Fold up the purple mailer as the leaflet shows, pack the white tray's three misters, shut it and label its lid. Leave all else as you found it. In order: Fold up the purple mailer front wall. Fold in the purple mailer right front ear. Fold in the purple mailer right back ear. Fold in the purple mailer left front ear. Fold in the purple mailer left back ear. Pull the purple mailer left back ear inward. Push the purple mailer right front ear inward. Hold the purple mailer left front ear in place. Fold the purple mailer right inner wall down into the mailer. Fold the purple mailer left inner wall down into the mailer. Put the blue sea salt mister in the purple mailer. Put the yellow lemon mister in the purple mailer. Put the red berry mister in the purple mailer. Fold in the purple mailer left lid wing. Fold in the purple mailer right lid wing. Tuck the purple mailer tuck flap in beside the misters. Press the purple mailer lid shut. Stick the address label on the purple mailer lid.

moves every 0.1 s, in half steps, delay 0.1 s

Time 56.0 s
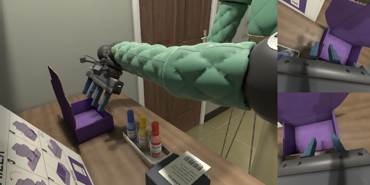C525 R434586433449577461439500579046e579591460 L455579391453586481428475565030e548521294

Re485494550 L498500503
Re484492551
R516498493498498503500 L504492493512492500496
R558496472492494509500e551512487 L516474475535472501500
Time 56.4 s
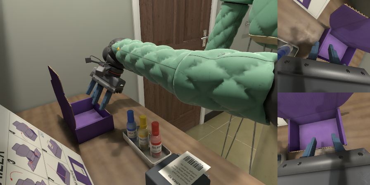C525 R436586432449576459438501579046e582592471 L456578390453587485425470558030e551523291

R591494453488490511500e586520472 L525460457555456499500
R608494445486490515500e604518478 L521456445567448495500
R615496445485490517500e616514485 L504456441573442489500
R615502445482490517500e622508487 L486462444573440482500
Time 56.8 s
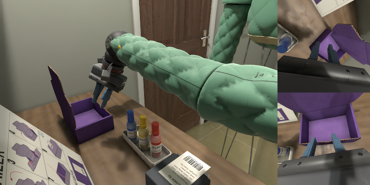C525 R455586422445567450433502575046e605596466 L459570381457590507411456515026e565535280

R614504446482488517500 L471468444573440475500
R613504444484488518500 L461476449569442470500
R614502442484488518500 L454482452563448467500
R609502439484490518500e616482495 L447488467549460471500
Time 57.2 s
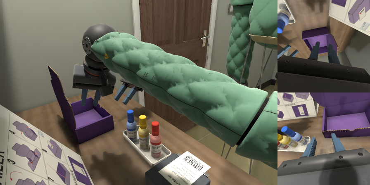C525 R479586411442553438428501569046e633595464 L453564370465586536411481459026e573544280

R600506435485490517500e600480502 L446492480533472481500
R563514433488494511500e554486508 L465492495515486491500
R527522434e513496494 L487496499
R505516458496498502500e490504486
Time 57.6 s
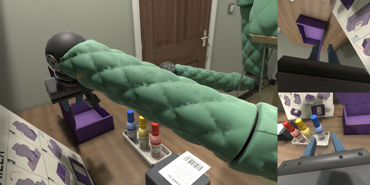C525 R495588399441542431424500565046e648591465 L444563366469582548419503442026e571545285

R502506482e490504489
hold
hold
R484510480e466508498
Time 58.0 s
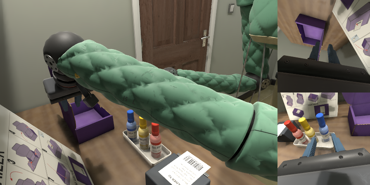C525 R496591393441540430424500565046e649591464 L443563366469582548419503442026e571545285

R466522460e444514491 L502496501
R457528452e439514476
R462526455e449512468
R470520462503500499500
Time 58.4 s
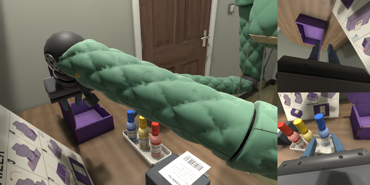C525 R489595385441540430424500564046e640594460 L443563366469582548419503442026e571545285

R477514469 L504496500
R489506484
R499502494500500500460
R502498501500500500460
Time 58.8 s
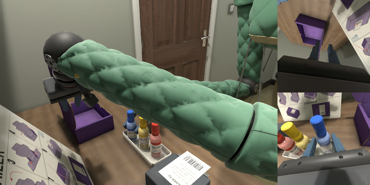C525 R484598380441541430424500564046e636594457 L443563366468582548419502442026e571545285

R502498501500500500460
R501498503500500500490
R502492501499500502490
R499460502501500503490
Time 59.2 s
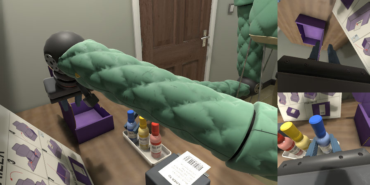C525 R484598380441541430424500564035e636594457 L443563366468582548419502442026e571545285

R495428504508496505500
R485426509532482520500e430508536
R474448515557468538500e394508589
R464466520569458548500e365502621
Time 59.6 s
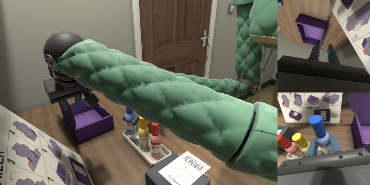C525 R483588381442544432421489560035e631595459 L444563366468582548419502442026e571545285

R459478524572454547500e352490627
R457484527571450545500e344476629
R455488526571446542500e339458625
R456494525568444538500e336442619
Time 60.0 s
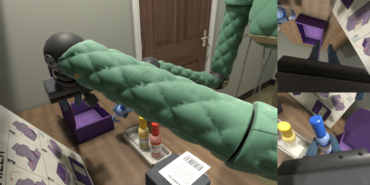C525 R473583386446560441423437506035e595591492 L443563366469582548419502442026e571545285

R455496523568440538500
R452498527569434536500
R454500525565432532500
R455502526565430529500
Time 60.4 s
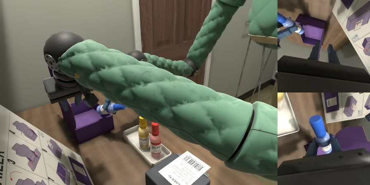C525 R462583391452573452454432443035e563574513 L443563366468582548419502442026e571545284

R455504526561428527500
R455502526561426524500
R455504526560422521500
R456506524556422516500
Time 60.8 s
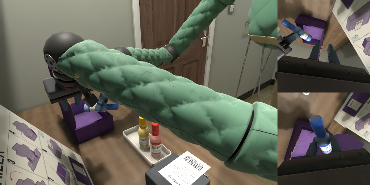C525 R452585397459584465507464407035e539554523 L443563366468582548419502442026e571545284

R459508524551424513500
R460518522541438509500
R468530518527460505500
R482524510512480503500
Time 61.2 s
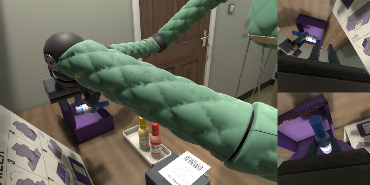C525 R443589402466591476553497415035e527543523 L443563366469582548419502442026e572545284

R495508504504492500500
hold
hold
hold
